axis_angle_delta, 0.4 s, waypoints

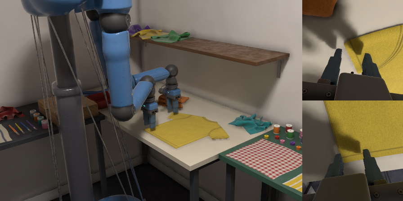R 267 55 38, 0 0 -100, 33 -95 0, 40. L 449 213 36, 0 0 -100, 32 -95 0, 42. Base. Camera -163 -1523 766, 25 90 -34, 96 -29 -5

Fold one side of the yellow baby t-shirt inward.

right position: -0.7 1.6 -1.7
left position: -0.1 0.0 -1.4
base: 0.0 0.0 0.0
